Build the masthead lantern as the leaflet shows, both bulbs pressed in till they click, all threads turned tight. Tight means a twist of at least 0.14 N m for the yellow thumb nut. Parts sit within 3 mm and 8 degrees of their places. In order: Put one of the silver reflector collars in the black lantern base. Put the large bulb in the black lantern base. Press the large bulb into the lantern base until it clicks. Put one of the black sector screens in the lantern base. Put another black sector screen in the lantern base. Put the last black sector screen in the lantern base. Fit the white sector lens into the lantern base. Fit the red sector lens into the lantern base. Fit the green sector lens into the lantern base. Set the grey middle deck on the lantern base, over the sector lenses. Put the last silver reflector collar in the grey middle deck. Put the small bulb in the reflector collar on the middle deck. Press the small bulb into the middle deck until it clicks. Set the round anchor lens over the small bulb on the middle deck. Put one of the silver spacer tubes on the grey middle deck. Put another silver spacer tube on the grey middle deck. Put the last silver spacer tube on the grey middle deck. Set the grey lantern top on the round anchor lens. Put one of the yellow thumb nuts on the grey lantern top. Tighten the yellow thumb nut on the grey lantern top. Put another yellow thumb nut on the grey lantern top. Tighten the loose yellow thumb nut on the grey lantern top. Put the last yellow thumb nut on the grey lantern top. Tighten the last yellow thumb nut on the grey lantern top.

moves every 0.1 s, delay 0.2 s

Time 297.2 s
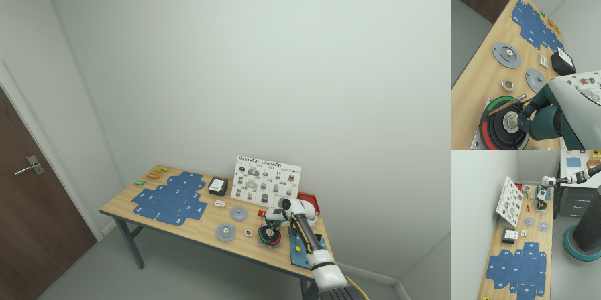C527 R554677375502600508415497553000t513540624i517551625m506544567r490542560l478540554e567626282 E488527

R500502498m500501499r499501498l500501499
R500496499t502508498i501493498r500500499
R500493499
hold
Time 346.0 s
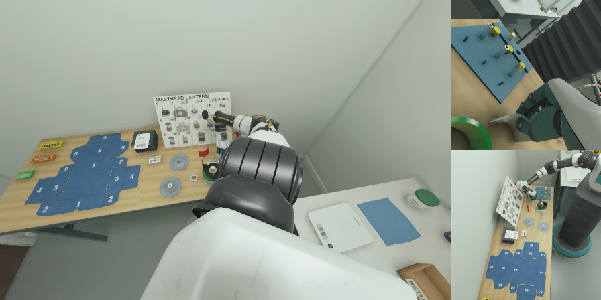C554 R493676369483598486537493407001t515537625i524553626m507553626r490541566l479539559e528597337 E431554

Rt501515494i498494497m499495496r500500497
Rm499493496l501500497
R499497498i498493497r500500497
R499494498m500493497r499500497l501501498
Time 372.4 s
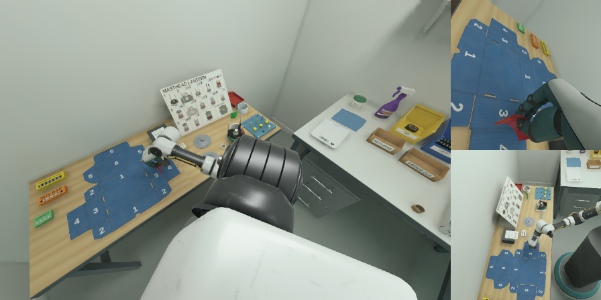C554 R411662344491599508402493483000t515538624i524550625m506552625r490542556l478542551e508625308 E431554

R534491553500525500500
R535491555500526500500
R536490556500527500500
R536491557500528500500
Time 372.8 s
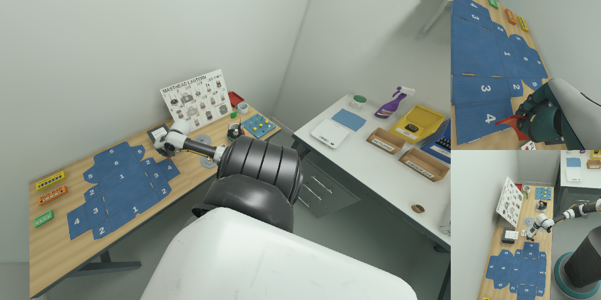C554 R422660361494599509401493511000t515538624i524550625m506552625r490542556l478542551e519618319 E431554

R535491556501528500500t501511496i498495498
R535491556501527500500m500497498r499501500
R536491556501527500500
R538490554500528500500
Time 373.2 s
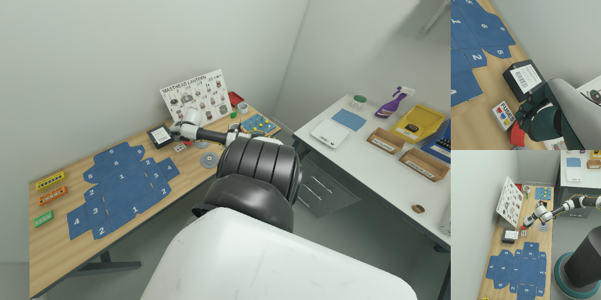C554 R436657384497599511412493547000t515542623i524549625m506549624r490542556l478542551e529607329 E431554

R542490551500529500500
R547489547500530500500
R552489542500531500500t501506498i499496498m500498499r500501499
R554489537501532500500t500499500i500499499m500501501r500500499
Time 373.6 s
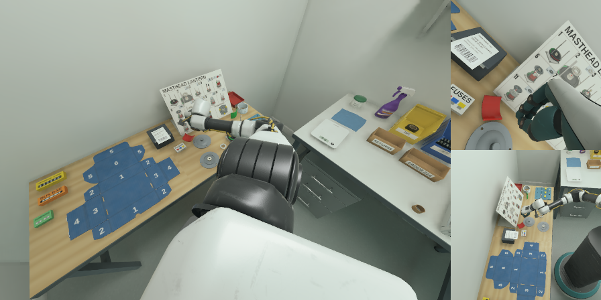C554 R452654406501599511436493576000t515542623i523549625m506549623r489543556l478542551e533597336 E431554

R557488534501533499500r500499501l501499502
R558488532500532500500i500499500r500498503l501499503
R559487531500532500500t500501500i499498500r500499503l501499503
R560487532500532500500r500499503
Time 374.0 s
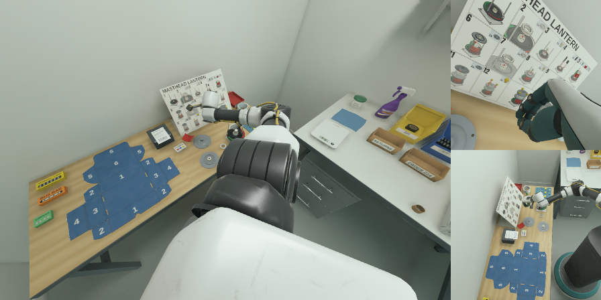C554 R473650422506599510474492596000t515540623i524550625m506550624r490543556l478541551e537585341 E431554

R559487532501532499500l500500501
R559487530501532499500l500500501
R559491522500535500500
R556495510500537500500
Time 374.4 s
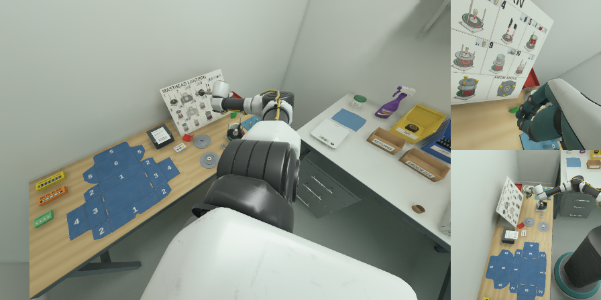C554 R497646436509599506517492598000t515540624i523550625m506550624r490541560l478540554e537578344 E431554

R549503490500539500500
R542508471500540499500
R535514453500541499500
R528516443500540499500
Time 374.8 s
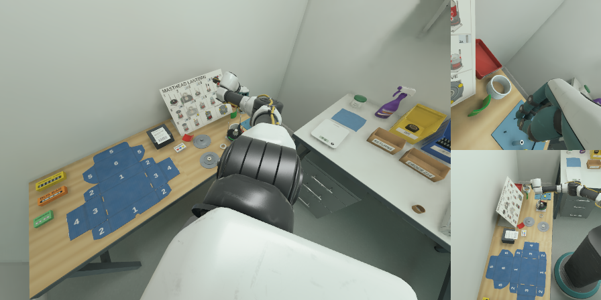C554 R520644441510599501562492578000t515540624i523549625m506550624r490541560l478540554e529584344 E431554

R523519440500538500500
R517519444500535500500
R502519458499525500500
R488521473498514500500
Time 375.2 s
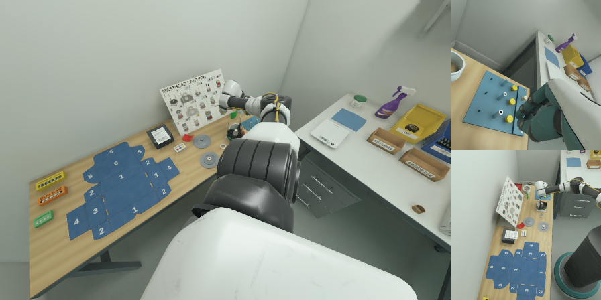C554 R532651422510599497594492534000t515540624i523549625m506550624r490541560l478540554e537580343 E431554

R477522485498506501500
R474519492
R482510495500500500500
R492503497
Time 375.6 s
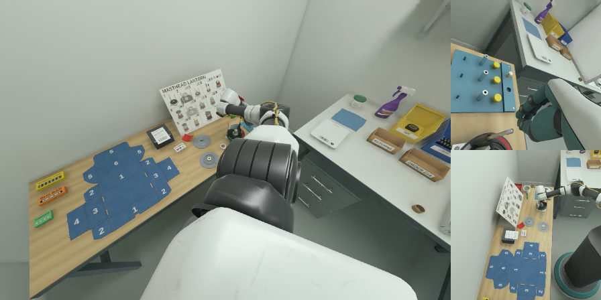C554 R530660411509599494599492510000t515540624i523549625m506550624r490541560l478540554e534589340 E431554

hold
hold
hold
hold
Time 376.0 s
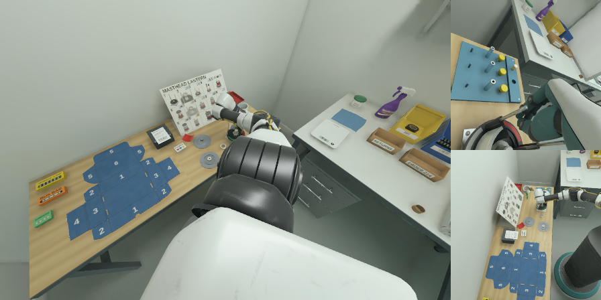C554 R525663410509599493599492510000t515540624i523549625m506550624r490541560l478540554e529595338 E431554

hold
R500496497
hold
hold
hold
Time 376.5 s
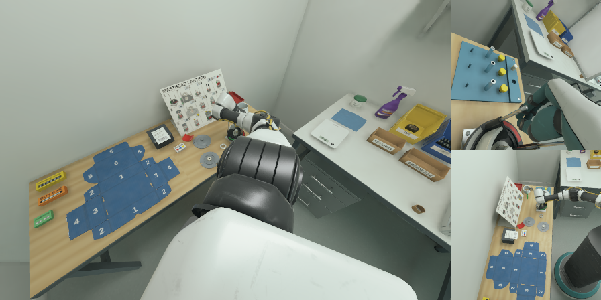C554 R525663410509599493599492510000t515540624i523549625m506550624r490541560l478540554e529595338 E431554

hold
R500488499t500498500i501503500m500504501r500500501l501500501
R500478499t500483502i502519503m501519503r500500502l501500502
R500471499t500467501i502531502m500533502r500499505l500500502
